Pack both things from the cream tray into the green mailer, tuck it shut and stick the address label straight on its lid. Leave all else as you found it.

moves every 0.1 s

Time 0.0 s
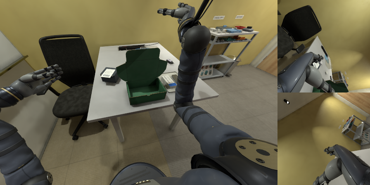C545 R533509377439483577579491560096t515488623i521606624m504606625r487607622l472604602e558599321 L409556334583485554550476417096t515512623i521394624m504394625r487393622l472396602e408622245

hold
R500498500 L500497500
R500491500e500491500 L500491500e500491500
R500483500e500483499 L500484500e501483499
R500477499e500478500 L500478499e500478500
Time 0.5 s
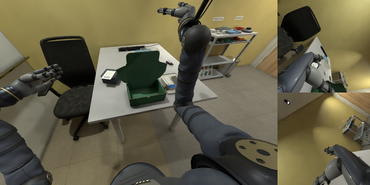C545 R533508377439483577579491560096t515488623i521606624m504606625r487607622l472604602e557600322 L409555334583485554550476417096t515512623i521394624m504394625r487393622l472396602e408623246

R500474499e499474503 L500473499e498477503
R500476500e499476502 L500476500e498478502
R500479500e500479500 L500480500e499480500
R500481500e500481500 L500481500e500480499
R500480499e500481499 L500480500e500480500
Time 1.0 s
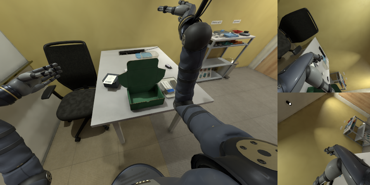C545 R533507377439483577579491560096t515488623i521606624m504606625r487607622l472604602e557599322 L409554334583485554550476417096t515512623i521394624m504394625r487393622l472396602e407622246

R500481500e500481499 L501481500e501480499
R500485500e502485497 L500485500e503482497
R501492500e502492497 L500492500e503489497
hold
hold
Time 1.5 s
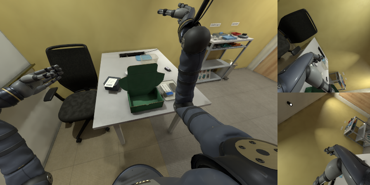C545 R533509377439483577579491560096t515488623i521606624m504606625r487607622l472604602e558599321 L409556334583485554550476417096t515512623i521394624m504394625r487393622l472396602e408622245

hold
hold
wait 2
Ri501500500r500487501l500497502
Ri502500500m501500500r500460494l502476507
Rm502500500r502439468l506444494
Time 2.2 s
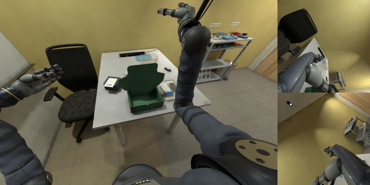C545 R533509377439483577579491560096t515488623i522605624m504606625r487591622l472598605e558599321 L409556334583485554550476417096t515512623i521394624m504394625r487393622l472396602e408622245

Ri502500500m502500500r503448450l507438465
Rr502474452l505460454
Rr501494473l502489463
Rl500500487
Rl501500497
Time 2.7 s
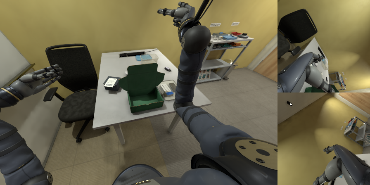C545 R533509377439483577579491560096t515488623i524605624m506606625r490540567l479539562e558599321 L409556334583485554550476417096t515512623i521394624m504394625r487393622l472396602e408622245

R501503500499500500500r500500499l501500498 L501500500500500501500
R502508500498501499500t500502501i500497501m500498500l500501497 L503501500501500503500
R504515500496502498500t500510501i500487501m500490500 L507502501502499506500
R506522501493502497500t500511501i500486501m500488500 L510504502503499508500
R509530501491503496500t500512501m500488500 L513505502504499511500
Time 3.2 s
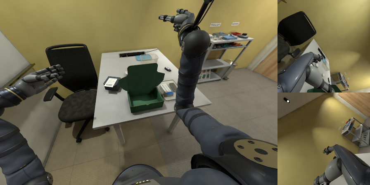C545 R534516377440490580580493559085t515496624i524594626m506598625r490540566l478539560e559602319 L412557335583490554552483417096t515512623i521394624m504394625r487393622l472396602e408622245

R511538502489503495500t500505500m500495500e514515487 L515507503505499514500
R512543502488504495500m500499500e516516485 L517507503506498515500
R513545502487504495500t500509500i500495500m500496500r500500498l501500499e515516484 L519507503506498516500
R513546503486504494500t500502500i500499500m500499500r500500499l501500500e513516484 L519507503506498517500
R513546503486504494500i500501500m500498500e512515483 L519508503505498517500
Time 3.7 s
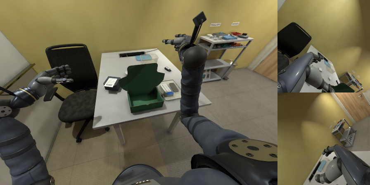C545 R541540379446514583584497555068t515506625i524588626m506591625r490540565l479539559e567611311 L421561337582510557557508418096t515512623i521394624m504394625r487393622l472396602e410624243

R513546503486505494500r500500501e512514483 L519509503505499517500
R512546503486505494500e512513483 L520508503506499517500
R512546503486504494500e511512483 L520508503506498517500
R513546503486504494500e511511483 L520508503506498516500
R513547503486505495500e510510483 L520508503506498516500
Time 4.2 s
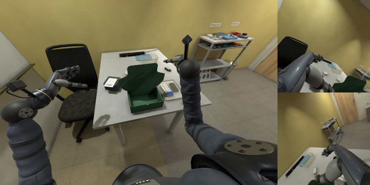C545 R549567380457541580588501548072t515503624i524591626m506591625r490540566l479539560e574618301 L432567339573529562552534422096t515512623i521394624m504394625r487393622l472396602e412626241

R512547503487505495500e509509484 L519508504506498517500
R512546504487504494500e508508486 L519508503506499517500
R512546504486504494500e507506488 L520509503506499517500
R512546504486505494500e506505489 L520509503506498517500
R512547504486505494500e506504490 L520508503506498516500
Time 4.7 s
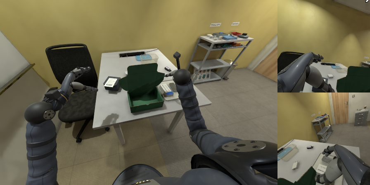C545 R556594382469565570592502539072t515503624i524591626m506591625r490540566l479539560e578622293 L442572341559544568539558429096t515512623i521394624m504394625r487393622l472396602e415628240

R513547503486504494500 L521509503506498516500
R512546503487504494500 L521509503506498517500
R511541503488504495500 L520509503506499517500
R509535503490503496500 L520509503506499517500
R507528503492503497500 L520509503506498517500
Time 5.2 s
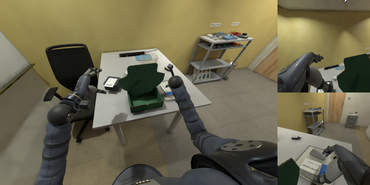C545 R563618383481582554595501532072t515503624i524591626m506591625r490540566l479539560e579624289 L453578343541552575519575437096t515512623i521394624m504394625r487393622l472396602e418629240

R505520502494502497500 L521509503506498516500
R503511501497501498500e503499501 L520509503505498516500
R501505500 L519509503505499516500
R501502500499500500500 L516508502505499513500e502500501
R500500500 L513507502504499511500e496497501
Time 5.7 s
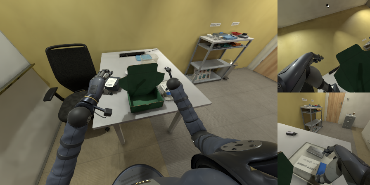C545 R564625384485585550595500530072t515503624i524591626m506591625r490540566l479539560e579624289 L462582345523554581499583445096t515512623i521394624m504394625r487393622l472396602e422630240

L509505501503499508500e495497502
L506503501502500505500
hold
L501500500500500501500
hold
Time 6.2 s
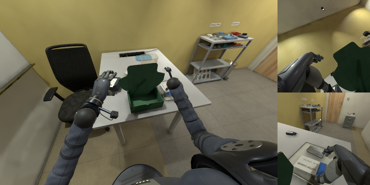C545 R564625384484586549595500530072t515503624i524591626m506591625r490540566l479539560e579624290 L466584346516553583490585448096t515512623i521394624m504394625r487393622l472396602e421630241

hold
R499504502501500500500
R498509505
R496515509502500501500
R495519512503500501500
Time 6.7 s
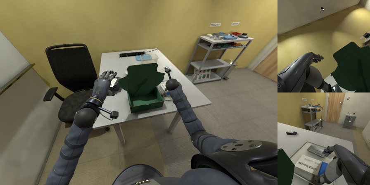C545 R563628386484585551595500530072t515503624i524591626m506591625r490540566l479539560e578625289 L466584346516553583490585448096t515512623i521394624m504394625r487393622l472396602e421630241

R495522513503500501500
R496521513
R497517511
R497513509501500500500
R498508505
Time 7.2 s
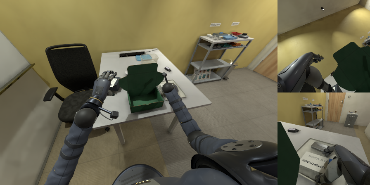C545 R561639393483583553595500530072t515503624i524591626m506591625r490540566l479539560e575626289 L466584346516553583490585448096t515512623i521394624m504394625r487393622l472396602e421630241

R499504502
hold
hold
Rt500504500i500496500m500496500
Rt500512500i500489500m500488500
Rt500511500i500489500
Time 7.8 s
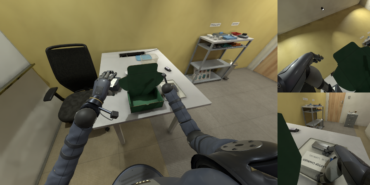C545 R561639393483583553595500530064t515507624i524587626m506587625r490540566l479539560e574626289 L466584346516553583490585448096t515512623i521394624m504394625r487393622l472396602e421630241

Rt500504500i500499500m500498500
Rt500511499i499497500m500497499r500501498l500500498
Rt501521497i499492499m500492498r500500497
Rt501526496i499488499m500488498l501500497
Rm500489498r500500497
Rt502526495i499487498m500486497r500500497l501501497
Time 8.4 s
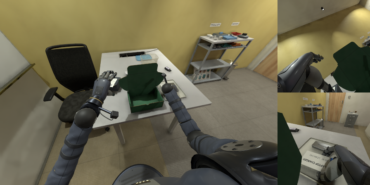C545 R561639393483583553595500530052t515514624i523581625m506581625r490540562l479539556e574626289 L466584346516553583490585448096t515512623i521394624m504394625r487393622l472396602e421630241

Rt501525495m500487497r500500497
Rt501523496i499488499m499488498r500500497l500500498
Rt501521496i500490499m499490498r500500497l500500498
R500498500t501519497i500491499l500500498
R501494498t501518497i500492499m500491498r500501497l500501498
R502487495500498500500t501517498m500491499l500501498e509497499
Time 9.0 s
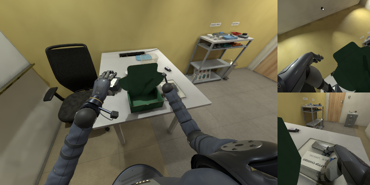C546 R561638392483583553595500531053t515513624i524581625m506581625r490540558l479540552e574626289 L466584346516553583490585448096t515512623i521394624m504394625r487393622l472396602e421630241

R503482491500495500500t501516498m500492499
R505479486501492500500i499493500r500501499l500501499
R507478482501488500500
R508478480500485500500r500501499
R506479479500483500500r500501499
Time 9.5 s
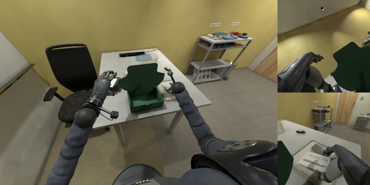C545 R564627384472583548586500550053t515513624i523582626m506581625r490542556l478542551e586625283 L466584346516553583490585448096t515512623i521394624m504394625r487393622l472396602e421630241

R502481480500482500500i500492499
R499484481500482500500e527491484
R495486482500482500500e525490486
R492488484500482500500e520491489
R488489486500482501500e516491492
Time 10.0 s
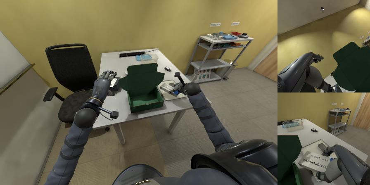C545 R561619373457583536564500577053t515513624i524581625m506581625r490542556l478542551e599620275 L466584346516553583490585448096t515512623i521394624m504394625r487393622l472396602e421630241

R485490488500483501500
R480492491500483500500
R476494493500482500500
R472495495500482500500
R469496496500482500500
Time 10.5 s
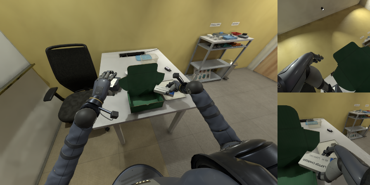C545 R548616368448583519535500594053t515513624i524581625m506581625r490542556l478542551e604616276 L466584346516553583490585448096t515512623i521394624m504394625r487393622l472396602e421630241

R467497497500482500500
R466498498500482501500
R463499498500482501500
R460500498500482500500
R458502498500483500500
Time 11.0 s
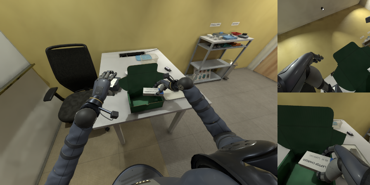C545 R529616366445583502504500600053t515513624i524581625m506581625r490542556l478542551e600615285 L466584346516553583490585448096t515512623i521394624m504394625r487393622l472396602e421630241

R458503499500483501500
R462502499500485501500
R469501499500488500500
R478501499501491500500
R486500500501494501500
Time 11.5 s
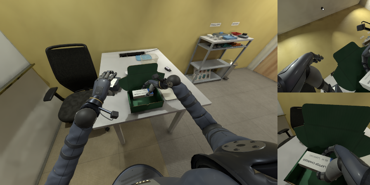C545 R510617365446583487477500597053t515513624i524581625m506581625r490542556l478542551e591615295 L466584346516553583490585448096t515512623i521394624m504394625r487393622l472396602e421630241

R493500499500497501500
hold
hold
hold
R500505500
R500512500
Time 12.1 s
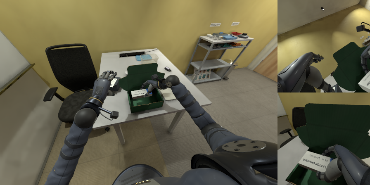C545 R509618365446583486475500597053t515513624i524581625m506581625r490542556l478542551e590615295 L466584346516553583490585448096t515512623i521394624m504394625r487393622l472396602e421630241

R501522500
R501530500
R500534500
R500533500
R500525500
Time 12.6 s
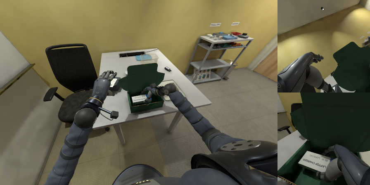C545 R509635365446583486475500597053t515513624i524581625m506581625r490542556l478542551e590620289 L466584346516553583490585448096t515512623i521394624m504394625r487393622l472396602e421630241

R501517500
R501509500
R500505500t502512499i499495500m500494499r500501500
Rt501504500i500498500m500498500
Rt500499500i500501500m500501500r500499500
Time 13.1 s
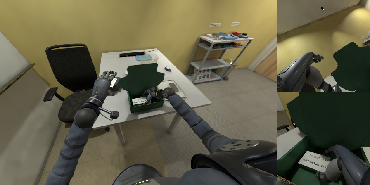C545 R509640365446583487475500597054t515512625i524582626m506582625r490543556l478542551e590621287 L466584346516553583490585448096t515512623i521394624m504394625r487393622l472396602e421630241

Rt500498500i500502500m500502500r500499500
Rt500497500i500503500m500503500
Rt500496500i500504500m500504500
Rt500494500i500505500m500505500r500500503l500499501
Rr500499504l501498505
Rt500497500r500499508l500499504
